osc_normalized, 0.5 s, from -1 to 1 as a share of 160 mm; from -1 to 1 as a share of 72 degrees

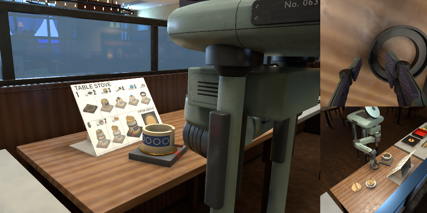R 532 -386 49, 0 0 -100, -35 94 0, 46. Base. Camera -129 528 396, 70 -68 -21, -70 -72 0

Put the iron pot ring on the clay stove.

[-0.003, 0.000, -0.153, 0.000, 0.000, 0.000, 0.23, 0.000, 0.000, 0.000]
